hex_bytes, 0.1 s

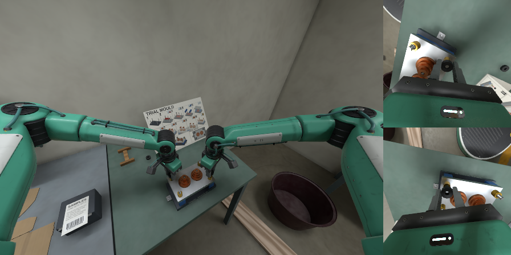R 87 513 354, 0 100 1, -63 1 -78, 28. L -97 530 349, 0 100 0, -76 0 65, 28. Base. Camera 639, 0 59 81, 100 0 0

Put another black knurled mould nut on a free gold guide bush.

801800828800800800D548008008007FD7FEAB1D52800800800
